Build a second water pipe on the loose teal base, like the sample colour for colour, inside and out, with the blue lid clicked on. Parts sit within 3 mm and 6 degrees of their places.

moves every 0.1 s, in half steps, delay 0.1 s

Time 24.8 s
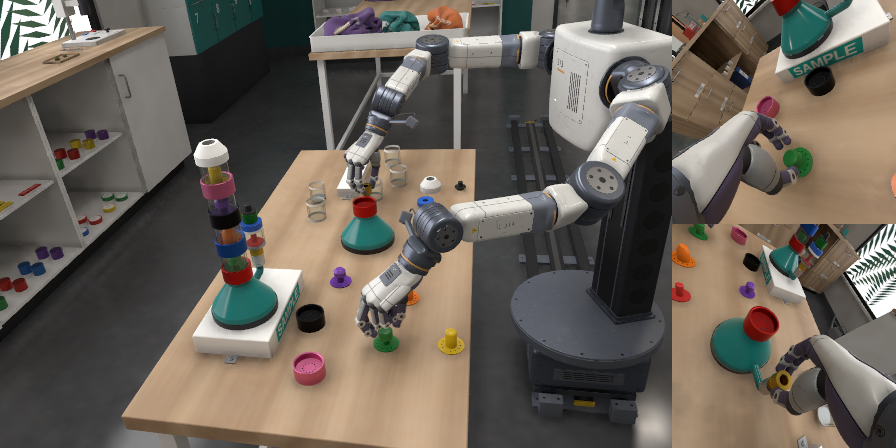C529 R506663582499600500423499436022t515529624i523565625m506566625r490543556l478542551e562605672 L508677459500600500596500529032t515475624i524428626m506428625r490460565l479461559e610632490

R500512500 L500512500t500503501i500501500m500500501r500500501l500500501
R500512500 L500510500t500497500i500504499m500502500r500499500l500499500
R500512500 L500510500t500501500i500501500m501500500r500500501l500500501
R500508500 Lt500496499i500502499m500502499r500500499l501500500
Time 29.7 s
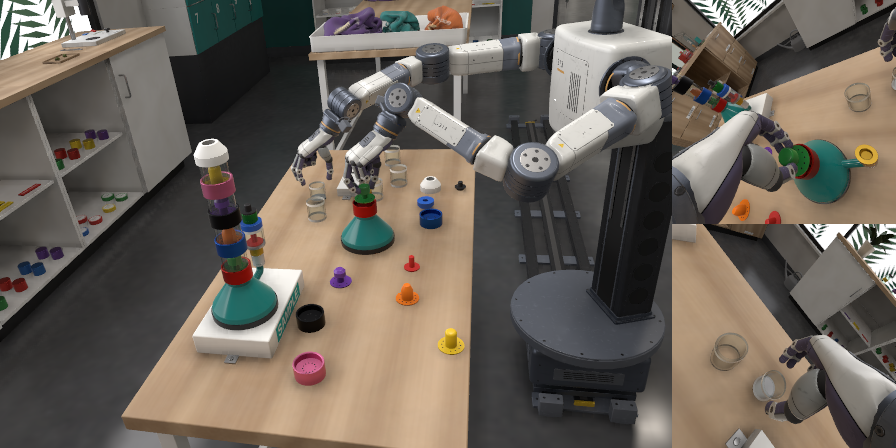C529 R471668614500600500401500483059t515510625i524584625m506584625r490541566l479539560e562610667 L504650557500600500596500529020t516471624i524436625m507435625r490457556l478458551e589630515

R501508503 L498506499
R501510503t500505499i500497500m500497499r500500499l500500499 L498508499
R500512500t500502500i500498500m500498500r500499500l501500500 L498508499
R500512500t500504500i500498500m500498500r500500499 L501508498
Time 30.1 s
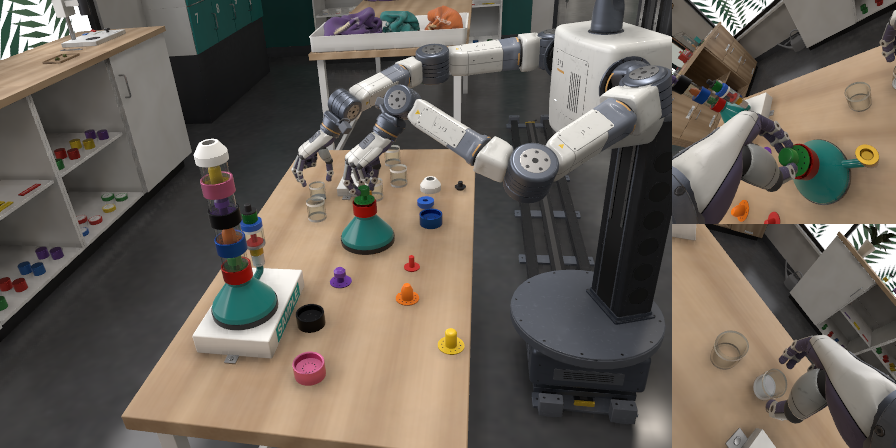C529 R471670614500600500401500483053t515513624i523581625m506581625r490540566l479539559e562611667 L504651556500600500596500529020t516471624i524436625m507435625r490457556l478458551e589631515

R500512500t500501500i500498500m500499500r500500501 L501508498
R500512500t500504500i500498500m500498500r500500499 L500508500
R500514500t500501500i500498500r500500501 L500508500
R500514500 L500510500
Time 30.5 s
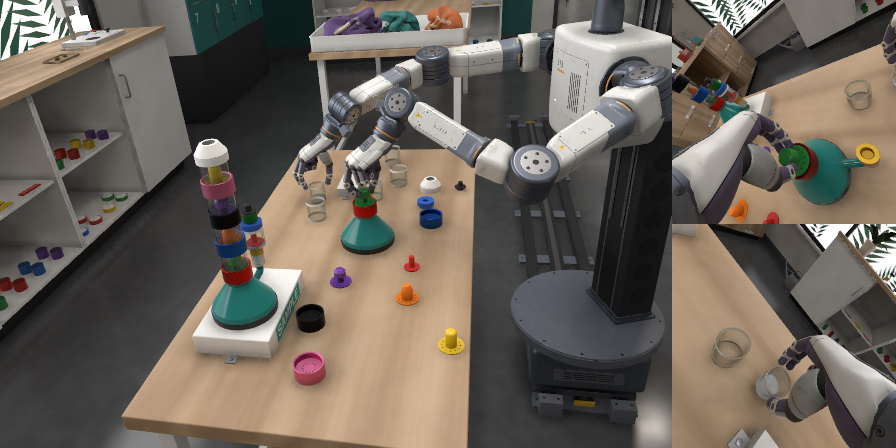C529 R471672614500600500401500483049t515516624i523579625m506580625r490540566l479539560e562612667 L504652556500600500596500529020t516471624i524436625m507435625r490457556l478458551e589632514

R500512500m500499500 L500508500
R500510500t500503500i500499500m500499500r500500499 L500508500
R500512500t500508499i500496500m500497499r500500497l500500498 L500508500
R500510500t500499500i500499500m500499500r499500500l499500500
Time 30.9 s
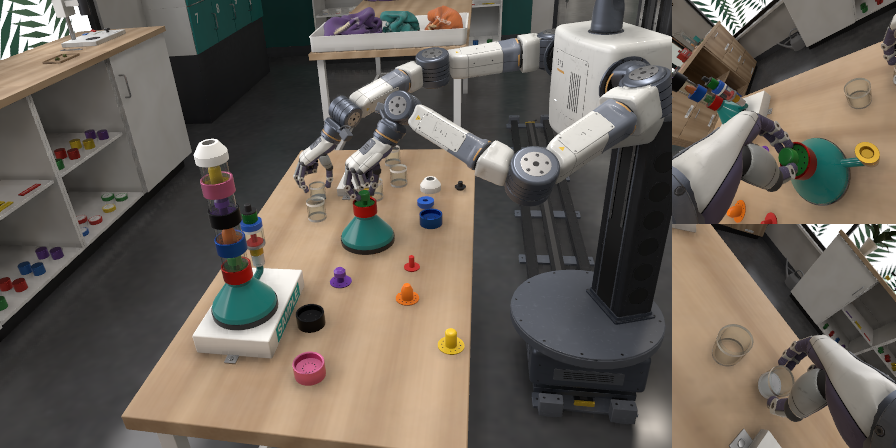C529 R471675614500600500401500483044t515519624i523578625m506578625r490540565l479539559e562613666 L504654556500600500596500529020t516471624i524436625m507435625r490457556l478458551e590633514

Rt500497500r500500501 L500504500
Rl500500501
Rt500504500i500495500m500495500 Lt500495499i499502500m500503499
Ri500495500 Lt500501500i500501500m500501500
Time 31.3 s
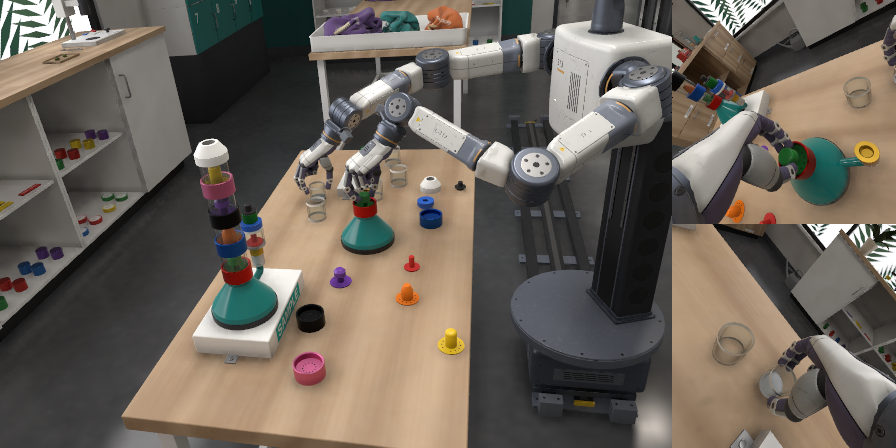C529 R471675614500600500401500483045t515517624i523576625m506577625r490540566l479539560e562614666 L504655556500600500596500529021t516471624i524436625m507435625r490457556l478458551e590633514

Rt500505500i500495500m500495500 Lt500502500i500498500m500498500
Rt500501500i500499500m500499500 Lt500504500i500496500m500496500
Rt500506499i500498499m500498499r500500499l500500499 Li500496500m500496500
Rt501510498i500496499m500496499r500500497l501500497 Li500497500m500497500r500501501l500500501
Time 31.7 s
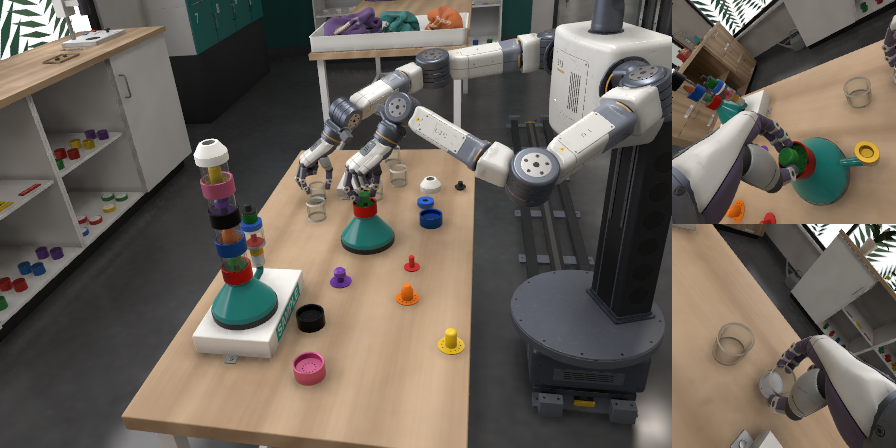C529 R471675614500600500401500483040t515519625i524574625m506574625r490540566l479539559e562614666 L504655556500600500596500529028t516475624i524432625m507431625r490457556l478458551e590633514

Rt501512498i499495499m500495499 Lt500502500i500498500r500502504
Rr500500497l501501497 Ll501502505
Ri499494499m500494498r500500497l501500497 Lr500501506l500501503
Rl500500498 Lr500501505l501503504
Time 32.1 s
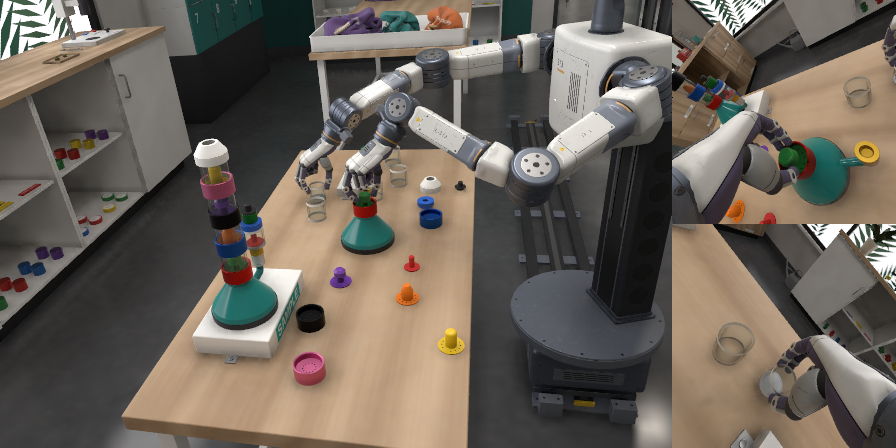C529 R471675614500600500401500483039t515520624i523574625m506574625r491540562l479539555e562614666 L504655556500600500596500529031t516476624i524430625m507430625r490459561l478460555e590633514

Rr499500497l500500498 Lt499500500r500501504l501502503
Lr500500502
Rt500511498m500495499r500501497l500501498 Lr500500502
R500496500 L500496500l500499501
R500476500 L500478500
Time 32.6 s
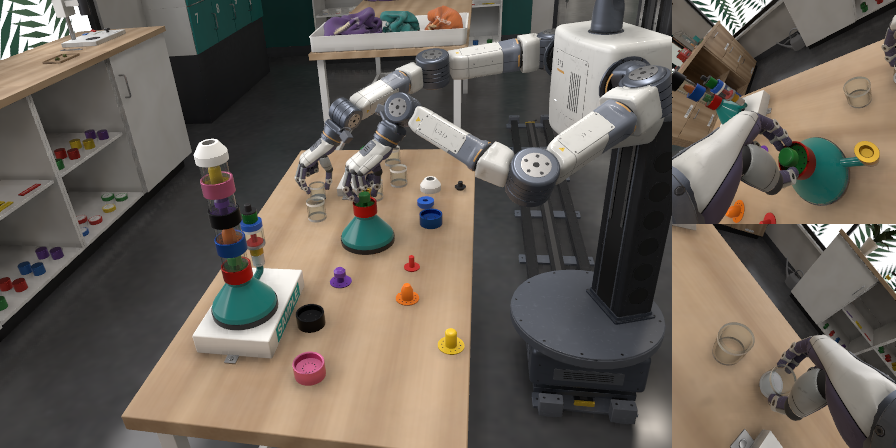C529 R471675614500600500401500483038t515520624i523573625m506574625r490540558l479540553e562614666 L504655556500600500596500529031t515476624i524430625m507430625r490460565l479462558e590633514

R502450496r500501498l500501499 L502460496i500501500m500501500l500499502
R510424485 L507460477t501495499i499503499m500503499l500499500
R523410471 L517474453t501500500i499500500m500501500l500500501
R542414452r499501499l500501499 L530498428t500496500i500502500m500502500l501500500
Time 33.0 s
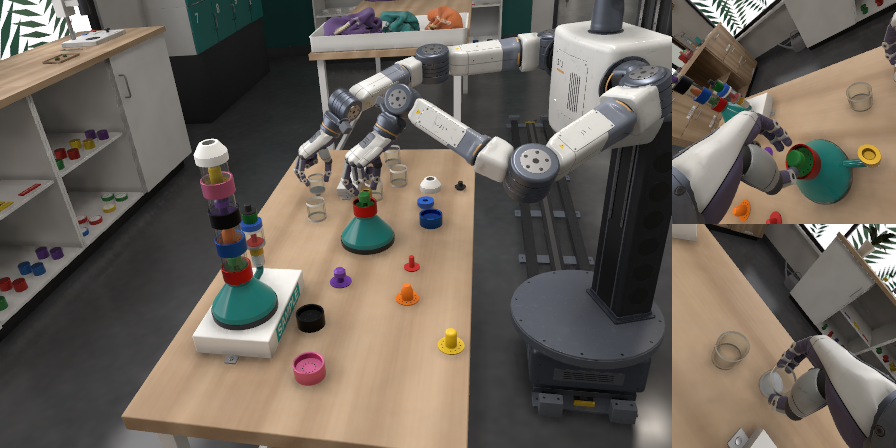C529 R472664613500600500401500483038t515520624i523573625m506574625r490541556l478541552e562606668 L504648554500600500596500529027t515474624i523432625m507432625r490460566l479461559e590630512

R561430437 L543522414t500493499i500503500m499503499r500500498l500500498
R574450428 L554542415t501490498i500506499m499505498r500500497l501500497e566524426
R582460427 L557552421t500503500i500499500m500499500r500500501l500500501e575524426
R587468425 L560562429t499506501r500500502l500500502
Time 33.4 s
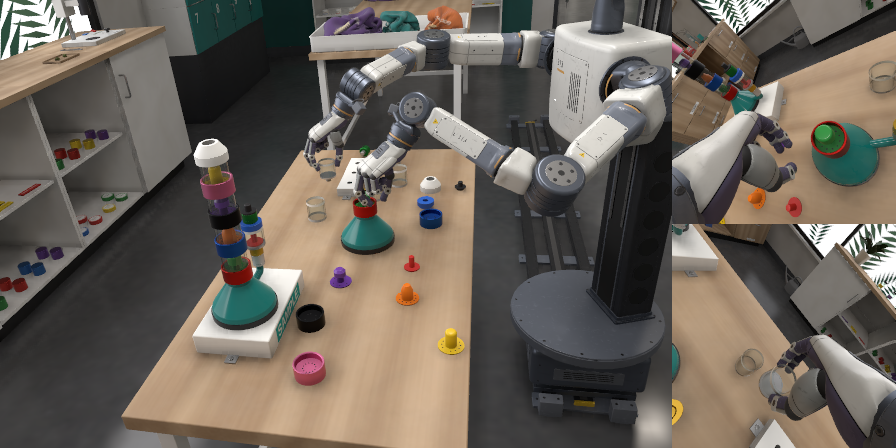C529 R484651600500600500401500483038t515520624i523573625m506574625r490542556l478542551e562598668 L513653537500600500596500529017t516467623i523436625m506435624r490460564l479461557e603634497

R588476428 L560566434
R581486433 L556568446
R571498444 L548566457
R545514464 L531558473
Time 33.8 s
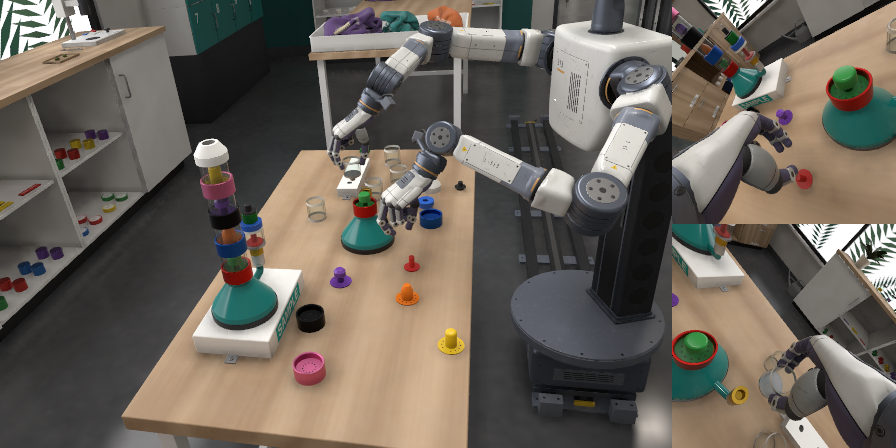C529 R501647586500600500401500483038t515520624i523573625m506574625r490542556l478542551e563593665 L525666525500600500596500529027t515474624i524432625m506432625r490460566l479461559e618640487

R520526483e499504488 L513548487
R504524497e500502496 L504530497
hold
hold
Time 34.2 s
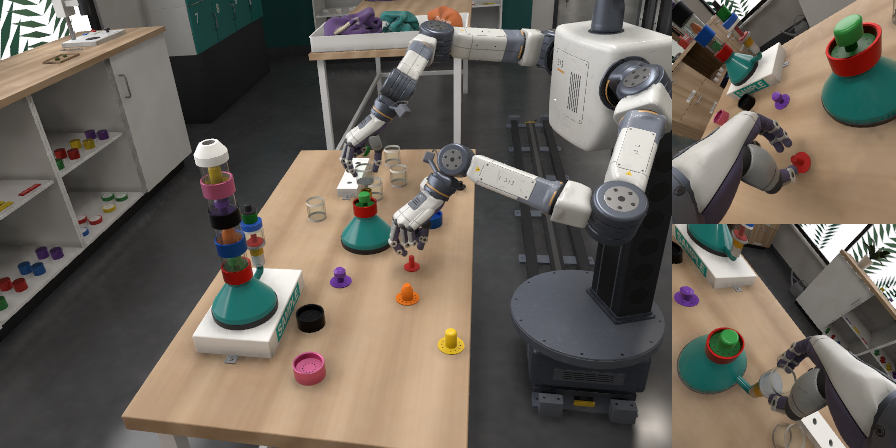C529 R505651582500600500401500483038t515520624i523573625m506574625r490542556l478542551e563593663 L528675522500600500596500529027t515474624i524432625m506432625r490460566l479461559e621642486

hold
hold
hold
hold
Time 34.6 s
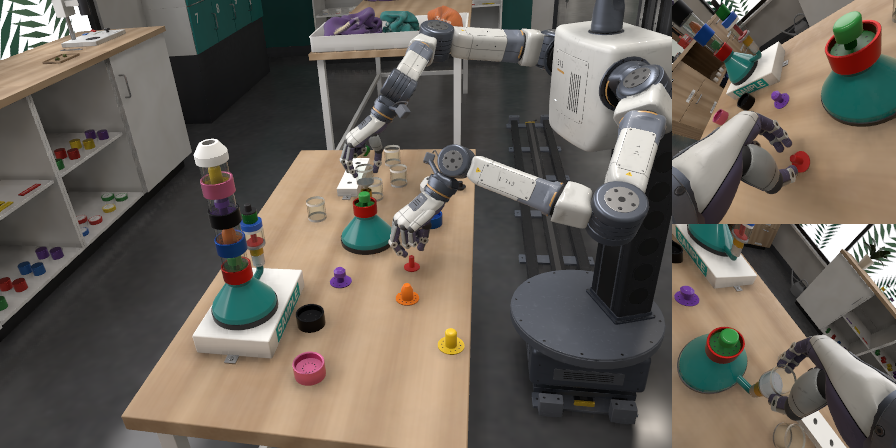C529 R505651582500600500401500483038t515520624i523573625m506574625r490542556l478542551e563593663 L528674522500600500596500529027t515474624i524432625m506432625r490460566l479461559e621642486

R499500502
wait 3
R500502500 L498502499t500498500m500501500
R503506499 L498504499t501493499i500503500m500503500r500499498l500500499
R503508499 L498508499t500499500i500500501m500500501r500499500l501500500
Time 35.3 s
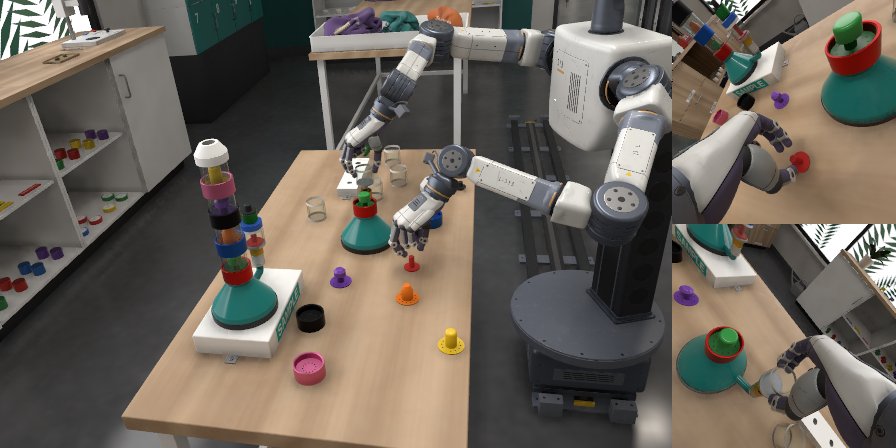C529 R505651583500600500401500483038t515520624i523573625m506574625r490542556l478542551e563594663 L527675522500600500596500529026t515473624i524432625m506433625r490460566l479461559e621642486

R503510499 L500510500t500496499i500502499m500502499r500500499l500500499
R500512500 L500512500t500500501i500501500m500501500r500500501l500500501
R500512500 L500512500t500496499i500503499m500503499r500500499l500500499
R500512500 L500512500t500501500i500500501m500500501r500500501l500500501
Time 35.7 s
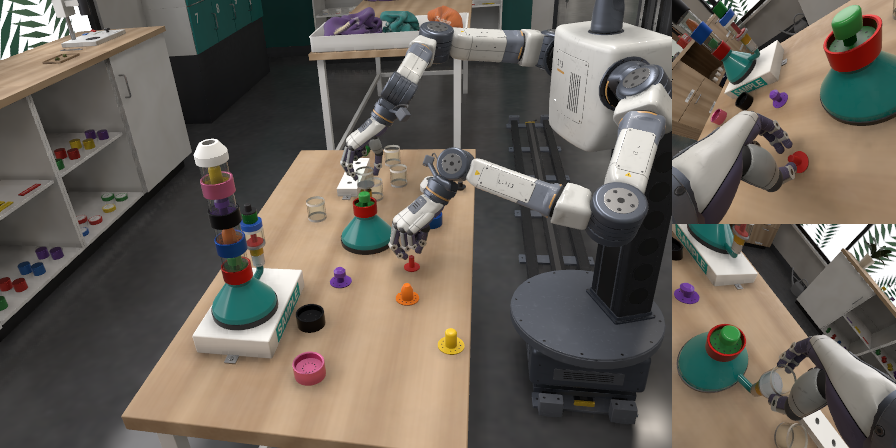C529 R505653583500600500401500483038t515520624i523573625m506574625r490542556l478542551e563595663 L527677522500600500596500529020t515469624i524434625m506435625r490459565l479461559e621643486

R500512500 L500510500t500501501m500500501
R500512500 L500510500t500501500i500499500m500500501
R500510500 L500510500t500494499i500503499m500503499r500500499l500500499
Lt500499500i500502500m500501500r499500500l501500500
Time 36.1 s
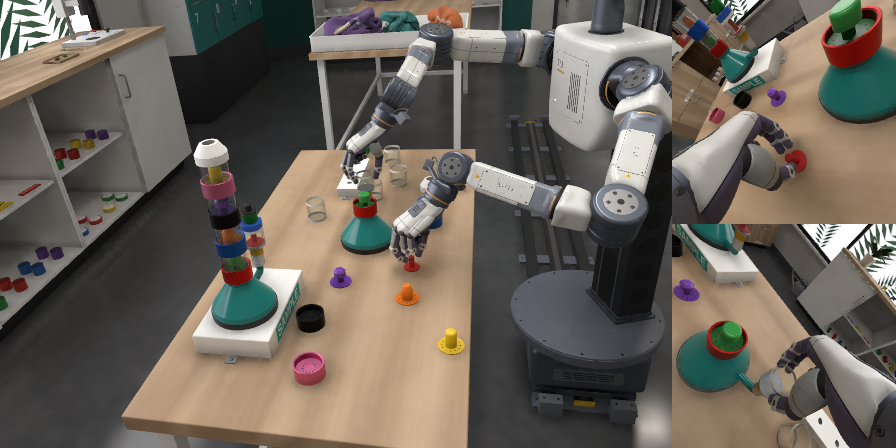C529 R505656583500600500401500483038t515520624i523573625m506574625r490542556l478542551e563596663 L527679522500600500596500529018t515468623i524435625m506436625r490460566l478461559e622644486

Lt500497500i500503500m500503499r500500499l501500499
Rt501510499i500495500r500501500 Lt500502501i500501500m500502500r500500501l500500501
Rt501504500i500498500m500498500 Lt500498501i500505500m500505500
Rt500499500i500501500m500501500r500499500 Lt500498500
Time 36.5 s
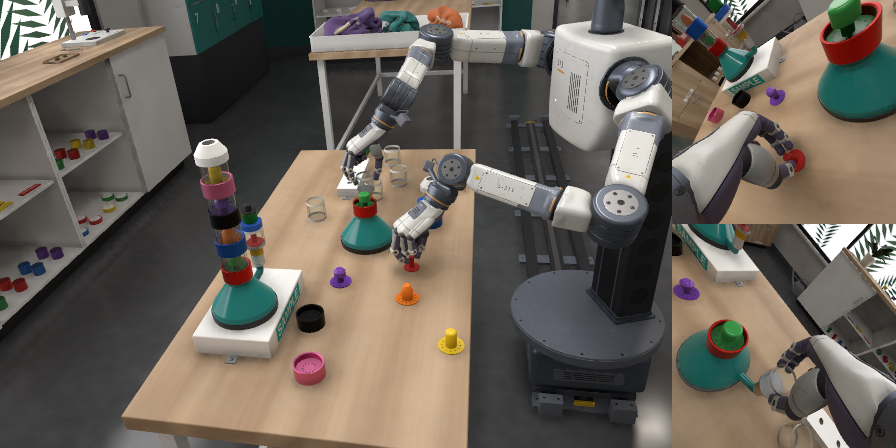C529 R505656583500600500401500483039t515520624i524573625m506574625r490543556l478542551e563596663 L527679522500600500596500529014t515467624i524438625m506439625r490460566l479461559e622644487

Rt500497500i500503500m500503500r500499500 Lt500496500i500505500m500505500
Rt500496500i500505500m500505500 Lt500495500i500505500m500505500
Lt500501500i500505500m500501500
Rt500497500r500499502l500499501 Li500505500m500499500
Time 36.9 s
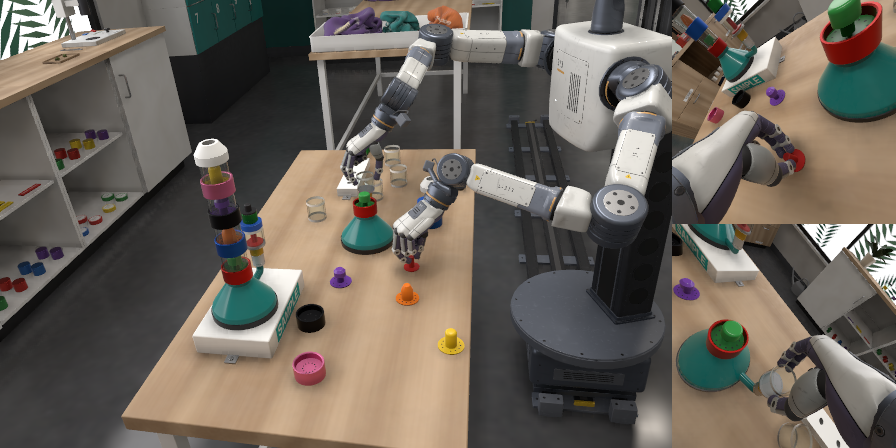C529 R505656583500600500401500483046t515516625i524577625m506578625r490542556l478542551e562596663 L527679522500600500596500529007t515465625i524444626m506443626r490460566l478461560e622644486

Rr500499506l501498505 Lt500496499i500501500m500503499
Rr500499505l500499504 Lt501489498i499501499m500505499r500500498l501500498
Rl501498504 Lt501488497i499502498m500505498r500500497l501500497
Rr500500502l501498503 Li499504498m499505498r500500497
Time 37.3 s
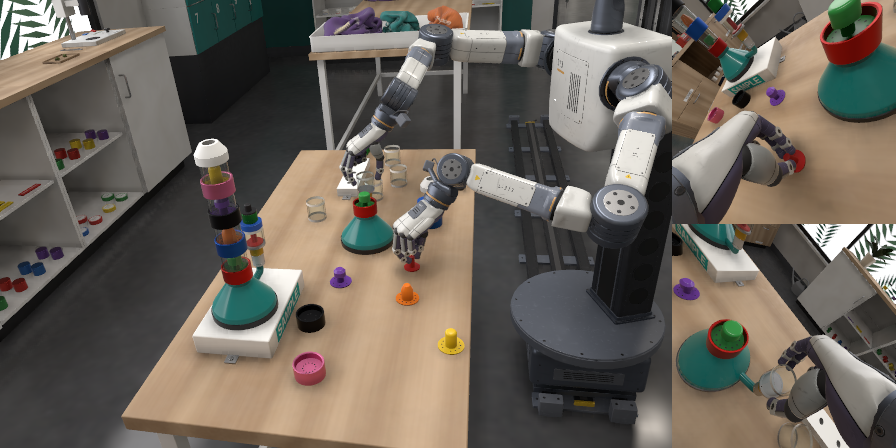C529 R505656583500600500401500483050t515514625i524579625m506579625r490541561l478540555e562596663 L527679522500600500596500529005t515464625i524445626m507443626r490460565l479461559e622644486

Rr500500502l501499503 Lm499506497r500500497l501500497
Rr500500502 Lr500500497
Rr500500502 Lr500500497l500500498
Rr500500502l500500501 Lr500500497l500500498
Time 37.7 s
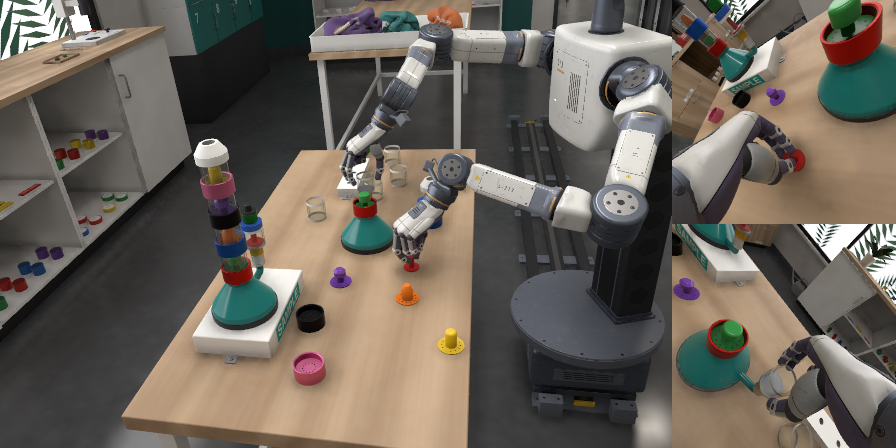C529 R505656583500600500401500483050t515514625i524579625m506579625r490540564l479539558e562596663 L527679522500600500596500529004t516463624i524445625m506443626r490460561l479461555e622644486

Rr500500502l500500501
R500492500l500500501 L500492500r500499497l500499498
R500470500 L501472503
R501452507t500494500i500506500m500506500 L500448513
R506450528500496500500 L497430537t499491498r499499499l500499499
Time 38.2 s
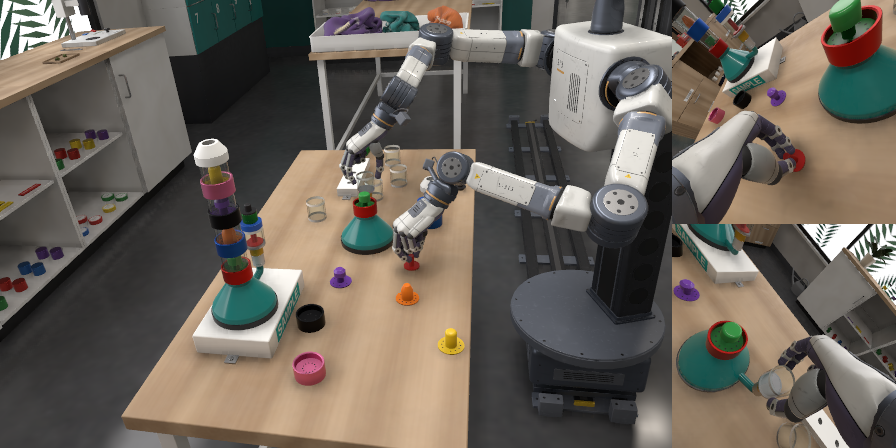C529 R505653583500600500401500483050t515514625i524579625m506579625r490540566l479539559e563593664 L527676522500600500596500529004t516463624i524445625m506443626r490459558l479460553e621642486

R512462555500490500500i500505500 L494422562e451478522
R520478584500484500500 L490424582e438478534
R530494600500482500500 L486432589t500491497r500499499l500499499
R539510605500484500500 L483438592
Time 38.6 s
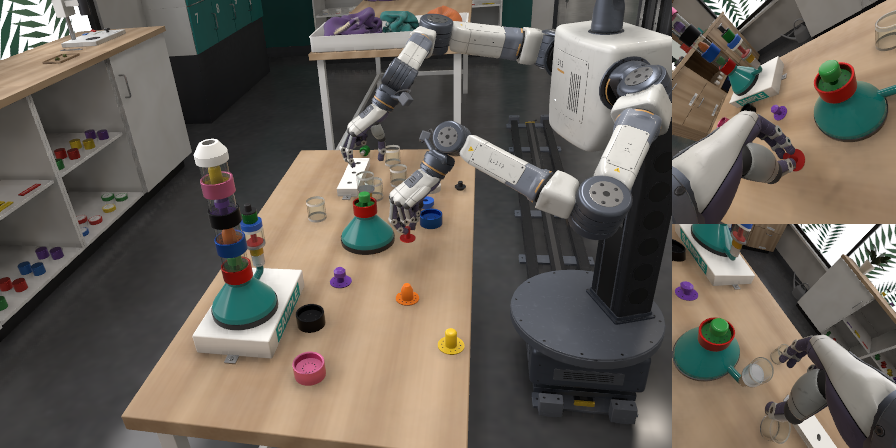C529 R509646595500600500403500476061t515509625i524585625m506585625r490540566l479539559e565590681 L526661535500600500596500529004t515463625i524445625m506443626r490458557l478459552e609638493

R545522601500486500500 L477440594r500499499
R550532597 L474444597t500490497m500507497
R552540593501500498500 L469450597
R553546590501510498500 L463452596
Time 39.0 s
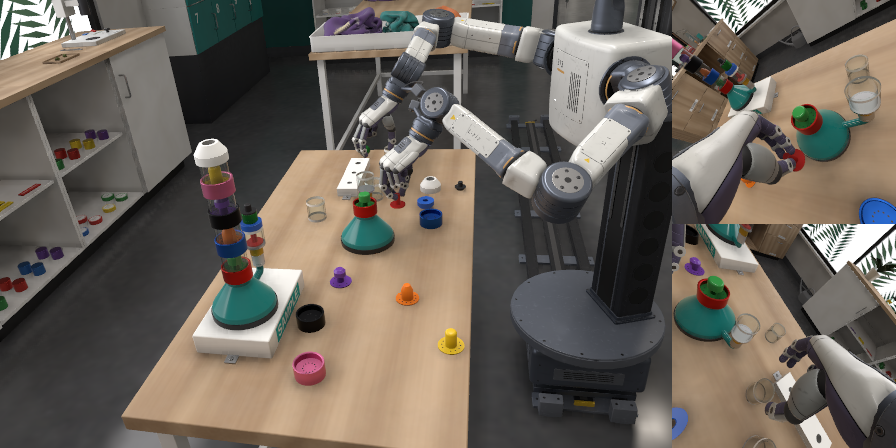C529 R518651615499600500405499468062t515509625i524585625m506585625r490540566l479539559e572593703 L522649554500600500596500529004t515463625i524445625m506443626r490457556l478458551e595634507

R552552580499516497500 L457456595e436458582
R549560567501522498500 L451462594
R541562552501522498500 L444470588t500489496
R523556530 L445484573i499505499
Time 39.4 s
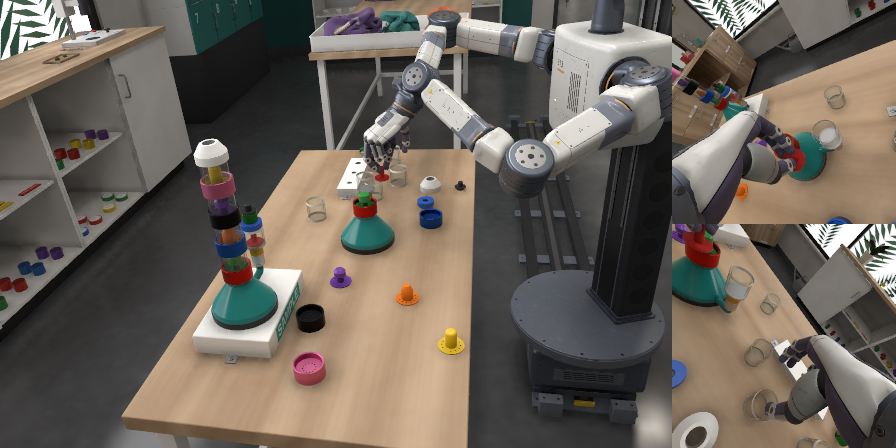C529 R528661630500600500402500480062t515509625i524585625m506585625r490540566l479539559e578598714 L513641573500600500596500529004t515463625i524445625m506443626r490457556l478458551e584626524

R510544512 L455500554t500488496m500508497
R502522501 L475520528i499505498m500508496
R501506498500500500500 L488526510
L498518499
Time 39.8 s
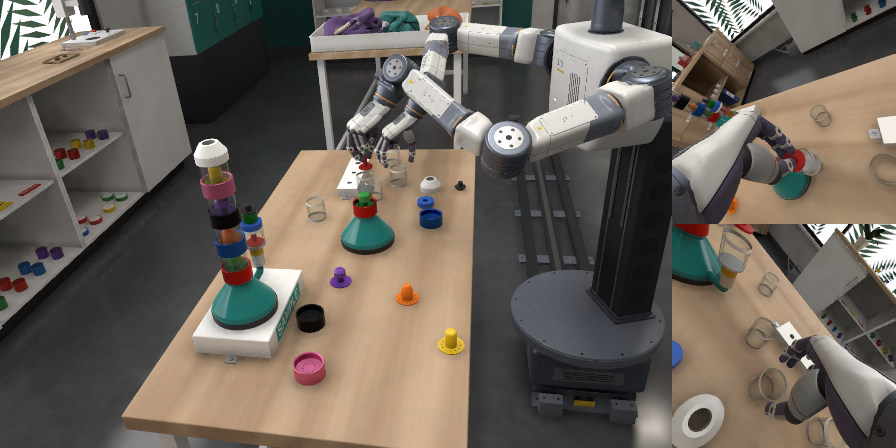C529 R530669633500600500401500483062t515509625i524585625m506585625r490540566l479539559e579601715 L505642583500600500596500529004t516463625i524446625m507443626r490457556l478458551e581625532

L500506500
hold
hold
Rt500501500
R500502500i500499500m500499500 L503502499501500503500
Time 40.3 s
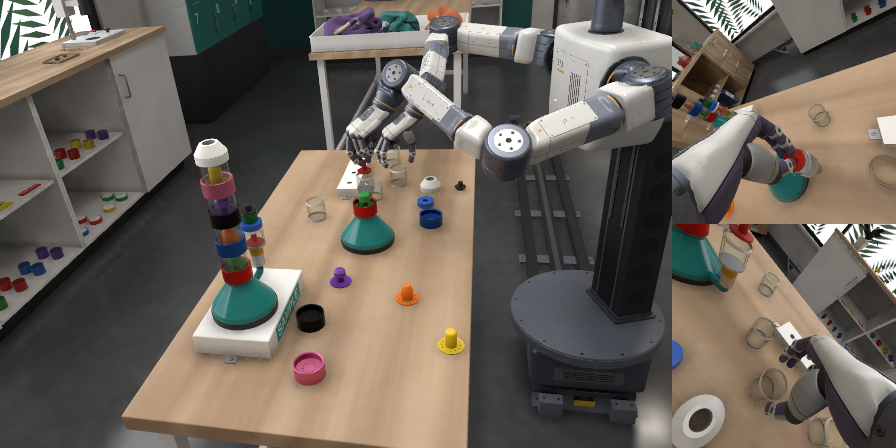C529 R531669633500600500401500483061t515509625i524585625m506585625r490540566l479539559e579601715 L505643583500600500596500529004t516463625i524446625m507443626r490457556l478458551e581626532

R500506500i500498500 L504506500499500506500
R500510500t500504500m500498500 L503510499499500506500
R500512500t500502500i500498500 L501512498
R500512500t500503500i500498500m500498500 L501512498
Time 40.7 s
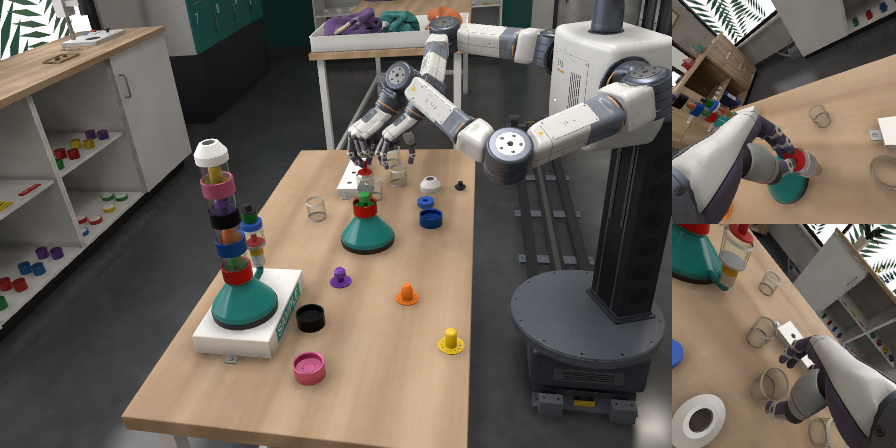C529 R530670633500600500401500483057t515511625i524583625m506583625r490540566l479539559e578602715 L506645583497600500596503529004t516463625i524446625m507443626r490457556l478458551e582628531

R500512500t500501500 L500514500
R500510500t500504500i500498500m500498500 L500514500
R500510500t500501500 L500514500
R500510500 L500512500
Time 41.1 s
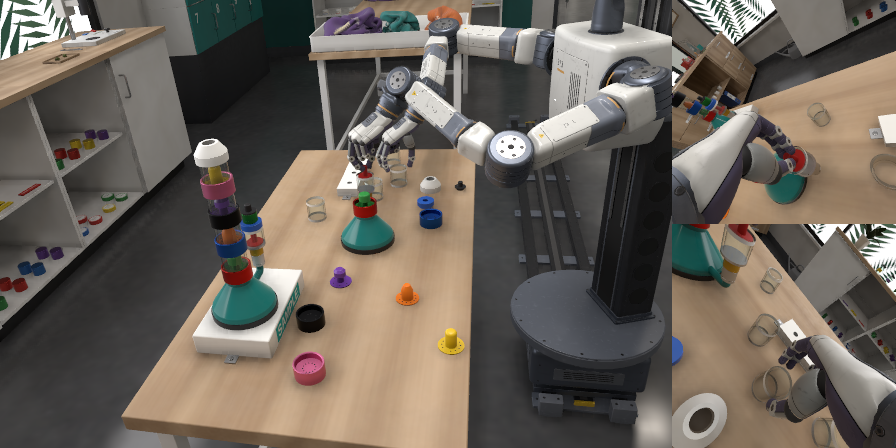C529 R531672633500600500401500483052t515514625i524581625m506581625r490540566l479539559e578603715 L506648583497600500596503529004t516463625i524446625m507443626r490457556l478458551e582629530

R500512500i500499500m500498500 L500512500
R500512500t500504500i500498500 L500512500
R500512500t500501500m500498500 L500512500
R500510500t500504500i500498500m500498500 L500512500
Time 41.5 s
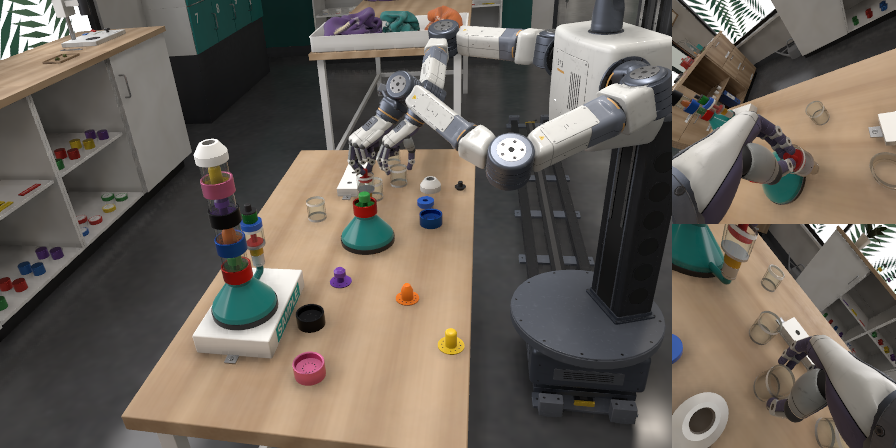C529 R531675633500600500401500483049t515515625i524579625m506579625r490540566l479539559e578604714 L506650583497600500596503529004t516463625i524446625m507443626r490457556l478458551e583631530

R500510500t500499500i500499500m500499500 L502512501
R500508500 L502510501
hold
hold
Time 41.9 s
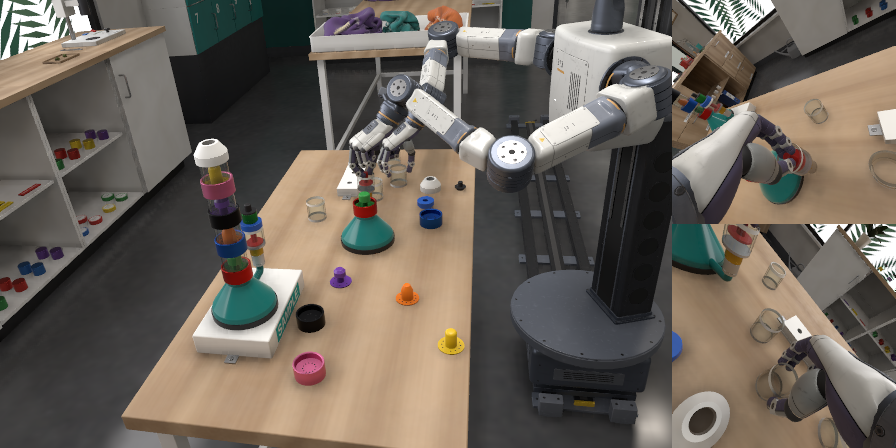C529 R531676633500600500401500483049t515515625i524578625m506578625r490540566l479539559e578605714 L506652583497600500596503529004t515463624i524446625m507443626r490457556l478458551e583632530

Rt500503500i500496500m500496500 Lt500490497i499503499m499507497
Rt500505500i500495500m500495500 Lt500496499i500501500m500503499
Ri500495500m500495500 Lt500501500i500499500m500499500
Rt500502500i500499500m500499500 Lt500503500i500497500m500497500
Rt501507499i499498499m500498499r500500499l500501499 Lt500505500i500496500m500495500
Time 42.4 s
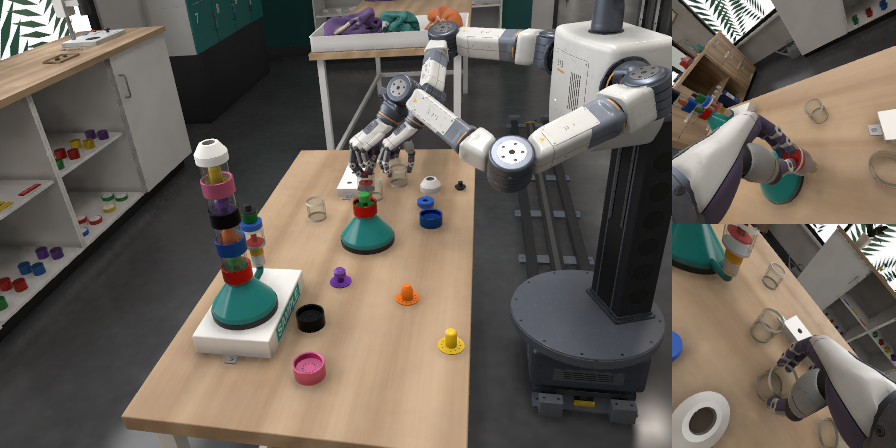C529 R531676633500600500401500483045t515516625i524575626m506576626r490540566l479539559e578605714 L506652583497600500596503529005t516464625i524445625m507442626r490457556l478458551e583632530

Rt501512498i499496499m500496498r500500497l501500497 Lt500507500i500493500m500493500r500500503l501502502
Rt501513498i499495499m500495498l501501497 Lt500509500i500492500r500501504l500501503
Ri500493499m500493498r500500497 Lt499510501i500492500m500493500r500502507l501502505
Rm500493499r500500497l501500498 L498502499t499511502i500492501l500501504
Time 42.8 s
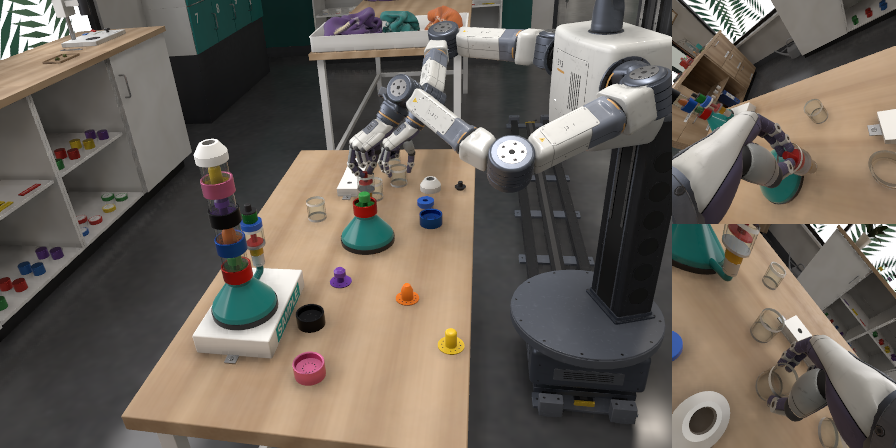C529 R531676633500600500401500483043t515518624i524576625m506576625r490540563l479540557e578605714 L506652583497600500596503529009t516464622i524440624m507439624r490458559l478459554e583632530

Rl500500498 Lt499512502m499494501r500499503
Rr500500497l500500498 L500502500t500506502m500497501r500500503l500501504
Lt501499500i500499500m500502500r500501502l501500502
Rt500512498r500501497l500501498 Lt501494499i500502500m500504500r500500498l501500499
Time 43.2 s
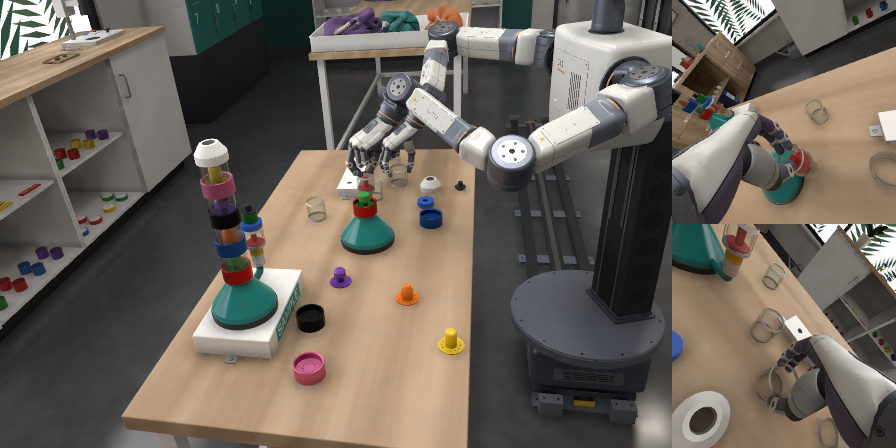C529 R531676633500600500401500483043t515517624i524575625m506576625r490540560l479540554e578605714 L506651583496600500596503529015t515467623i523437624m506436624r490459565l478461559e583631530

L500504500t501493498m500505499r500500497
Li500502500r500500497l501500497
Rr500501498l500501498 Lt500496500i500502500r500500497
Lt499509503i501498501m500496502r500500502l500500502
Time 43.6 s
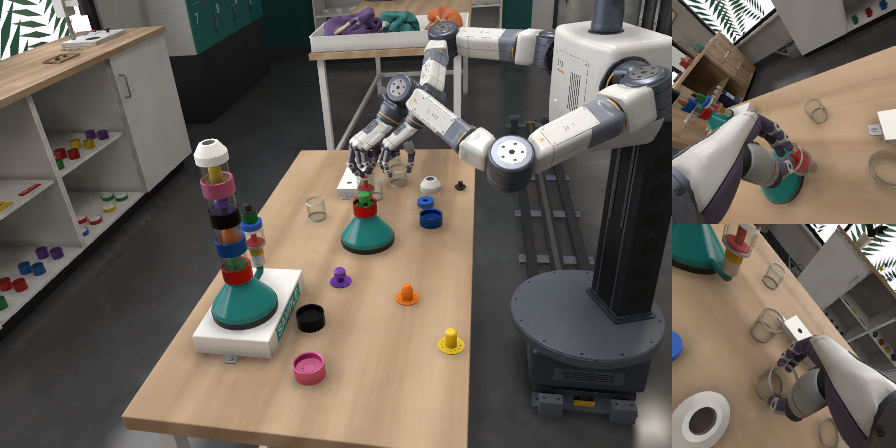C529 R531676633500600500401500483043t515517624i524575625m506576625r490541557l479541552e578605714 L506652583497600500596503529005t516460621i523439624m506441623r490459562l479461556e583632530

Lm500496502r500500505l500500504
Rr499501499
Lt500506501r500500502
Lt500506501i500497501m500498501
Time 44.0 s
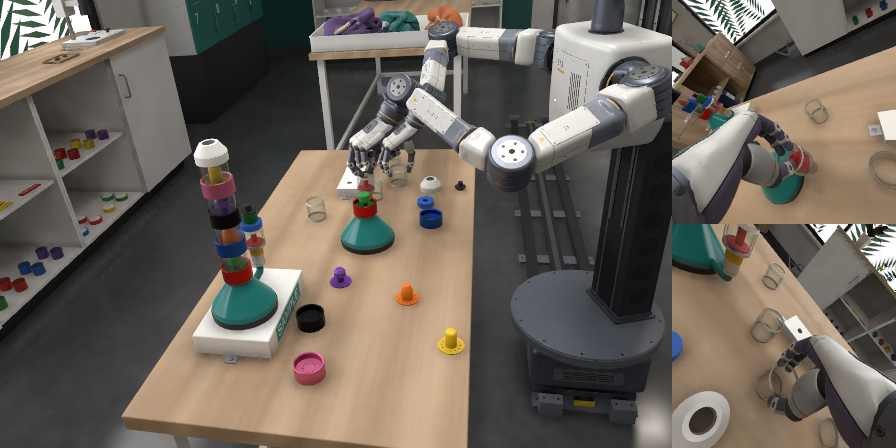C529 R531676633500600500401500483043t515517624i524575625m506576625r490542556l478542551e578605714 L506651583497600500596503529012t515465623i524439625m506439625r490459566l479461560e583632530

Lt500507501m500497501
Lt500508502
R498500499 Li500497501m500497501
Lt500508502
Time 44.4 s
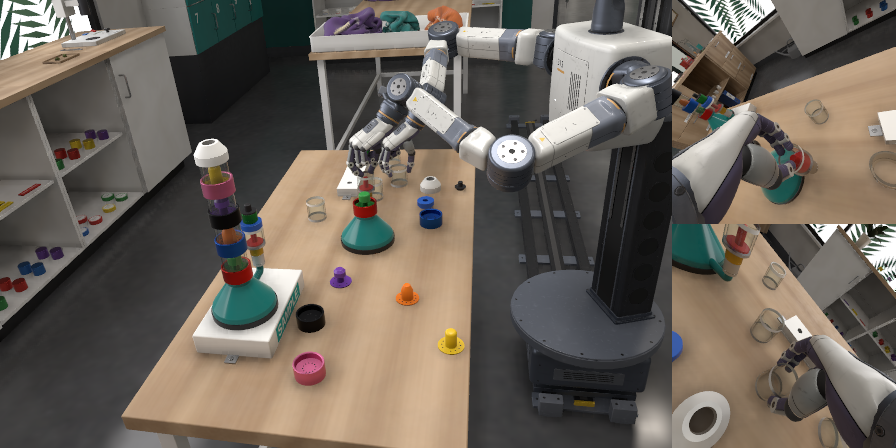C529 R530676633500600500401500483043t515517624i524575625m506576625r490542556l478542551e578605714 L506651583496600500596504529014t515467624i523438625m506438625r490459566l479461560e583631530

Li501496501
R499494502 L500502500t501508502
R496474503500496500500 L500490500t501509502m500497502
R493456505499488502500 L503480499t501517501i500487501m500488502
R480448512499476502500 L507474495t501529498i500477499m500476500
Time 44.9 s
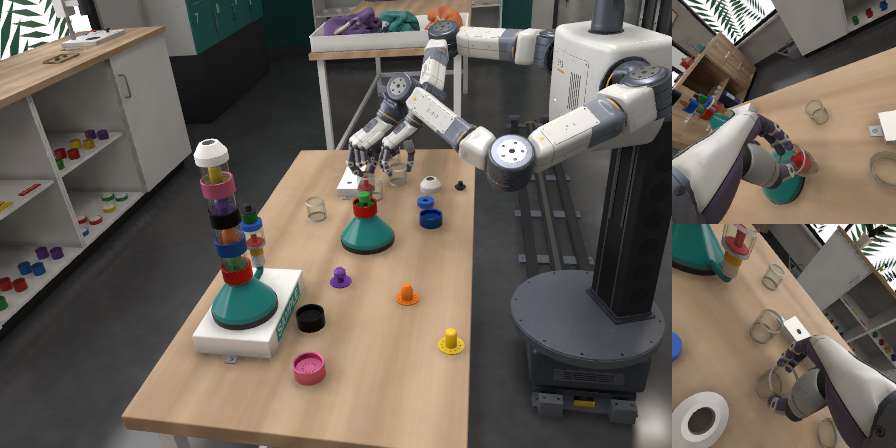C529 R530673633500600500402500481043t515517624i524575625m506576625r490542556l478542551e579603716 L506650583497600500596503529023t515473625i524435626m506435626r490459566l479461560e583630530

R470452519500468500500 L516474486t500523498i500476499m500478499
R467456517500468500500 L530480475500502500500t499513499m500484499
R472466511500474500500 L543490468500504500500t499502500i500494500m500494499
R485480504500486500500 L555502467501506498500
